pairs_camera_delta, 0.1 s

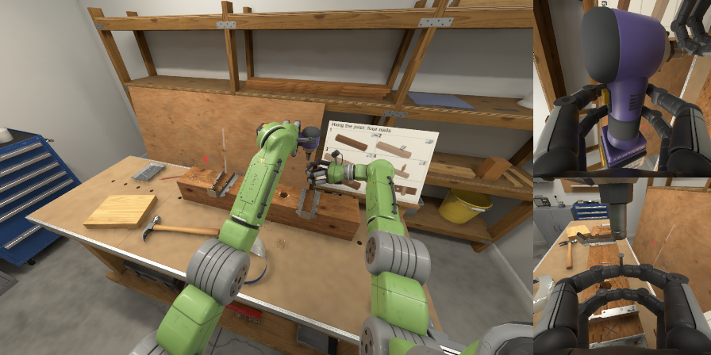R 166 -23 752, -83 -3 55, 47 -57 68, 0, tips 18 -7 131, 18 7 131, -18 6 131, -18 -6 131. L 97 -153 679, 29 -26 92, -7 95 29, 45, tips 19 38 146, 18 -23 145, -18 -24 146, -18 32 146. Base. Camera 702, 0 -78 -62

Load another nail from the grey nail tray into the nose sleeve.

R: position x=-1 y=-1 z=-3 grip=+1 thumb thumb_x=+0 thumb_y=+3 thumb_z=-2 index index_x=+0 index_y=-4 index_z=-2 middle middle_x=+0 middle_y=-3 middle_z=-2 ring ring_x=+0 ring_y=+3 ring_z=-2 | L: position x=+0 y=-1 z=-4 grip=-15 thumb thumb_x=+0 thumb_y=-30 thumb_z=-9 index index_x=-3 index_y=+33 index_z=-16 middle middle_x=-3 middle_y=+35 middle_z=-17 ring ring_x=-3 ring_y=-45 ring_z=-20 | base forward=+0 left=+0 turn_left=+0.0
